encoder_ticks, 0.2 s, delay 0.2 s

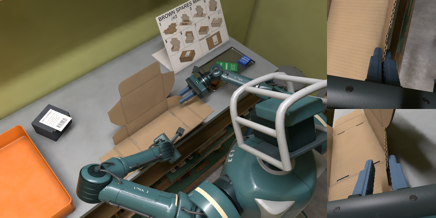R joints 48 40 -50 70 -55 63 -76, 559 -144 55, 15 92 -37, 98 -19 -8, 24. L joints 105 39 -127 129 44 -36 20, 396 50 50, 36 -48 -80, -92 -4 -39, 3. Torso joints 335. Base. Camera -92 493 1131, 48 -39 -79, -63 -78 1
2589,2507,1481,2848,1419,2760,1184,24,3239,2493,601,3518,2550,1644,2280,3,335,0,0,2048

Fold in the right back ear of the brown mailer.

2742,2507,1340,2971,1211,2833,1340,50,3236,2489,595,3506,2563,1662,2270,0,334,0,0,2048
